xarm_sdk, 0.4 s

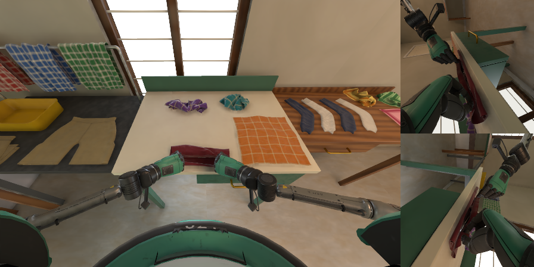R 382 -94 877, 84 -3 -54, 3 100 0, 0, tips 16 40 122, 16 55 123, 7 45 63, -10 43 56, -22 42 51. L 385 100 880, 84 1 -54, -2 100 -1, 0, tips 16 -40 122, 17 -54 123, 6 -45 63, -10 -43 56, -22 -42 51. Base. Head 0 48. Camera 96 0 1393, 64 0 -77, 0 -100 0
right.set_servo_cartesian([381.8, -93.6, 876.9, -179.5, 57.5, 178.6])
right.set_gripper_position(0)
right.move_thumb(15.9, 40.1, 122.4)
right.move_index(16.5, 54.6, 123.4)
right.move_middle(6.8, 44.7, 62.7)
right.move_ring(-10.4, 42.7, 55.8)
right.move_little(-21.9, 41.7, 51.0)
left.set_servo_cartesian([385.2, 100.4, 879.6, -179.3, 57.2, -178.4])
left.set_gripper_position(0)
left.move_thumb(16.1, -39.6, 122.1)
left.move_index(17.1, -54.0, 123.4)
left.move_middle(6.4, -44.8, 62.7)
left.move_ring(-10.0, -42.9, 55.9)
left.move_little(-21.7, -41.9, 50.7)
base.move(0.0, 0.0, 0.0)
head.move(0.1, 48.1)

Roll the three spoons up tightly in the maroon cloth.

right.set_servo_cartesian([375.8, -93.5, 868.5, -179.7, 60.4, 178.5])
right.move_thumb(17.0, 52.0, 118.5)
right.move_index(18.2, 44.4, 119.3)
right.move_middle(6.8, 44.4, 63.3)
right.move_ring(-10.6, 42.4, 56.0)
right.move_little(-21.3, 41.0, 51.2)
left.set_servo_cartesian([381.8, 101.1, 869.4, -179.2, 60.1, -178.3])
left.move_thumb(16.9, -50.0, 118.4)
left.move_index(18.7, -44.5, 119.7)
left.move_middle(6.3, -44.8, 63.0)
left.move_ring(-10.1, -42.5, 55.9)
left.move_little(-21.0, -41.1, 51.2)
base.move(-0.2, 0.0, 0.0)
